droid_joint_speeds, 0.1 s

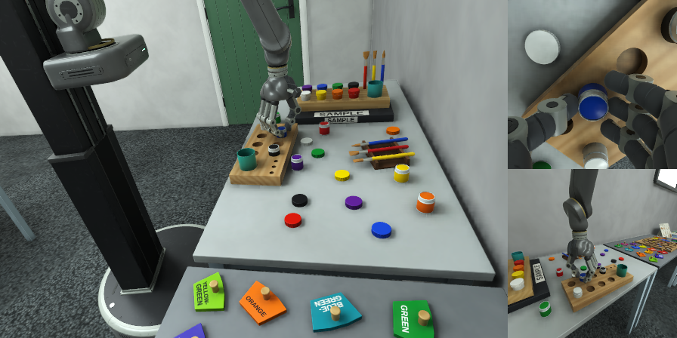R joints -7 55 -4 103 -1 28 141, 571 19 66, -4 -2 -100, -87 -50 5, 29, tips 0 -26 175, 30 21 177, 0 26 178, -30 21 177. Torso joints 918. Base. Camera 549 -961 530, -8 84 -53, 99 0 -14

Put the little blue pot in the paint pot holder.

[-0.01, 0.02, 0.00, -0.03, 0.00, 0.02, 0.00, 0.80, 0.000, -0.018, -0.003, 0.000, 0.023, 0.000, 0.000, 0.028, 0.004, 0.000, 0.000, 0.000, 0.000, 0.000, 0.000, 0.00]
